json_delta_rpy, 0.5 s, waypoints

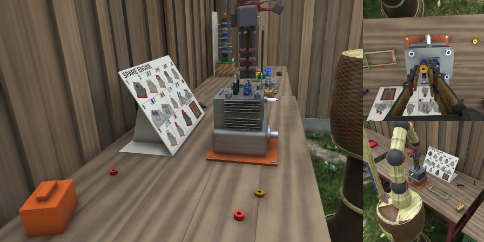R 478 251 240, -1 0 -100, 0 100 0, 20. Base. Camera 405 1088 381, 31 -89 -33, -95 -31 -7

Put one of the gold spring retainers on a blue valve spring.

{"arm": {"position": {"x": -0.6, "y": 1.9, "z": -12.0}, "rotation": {"roll": -0.1, "pitch": -0.3, "yaw": 0.7}, "grip": 0.09}, "base": {"forward": 0.0, "left": -0.3, "turn_left": 0.0}}
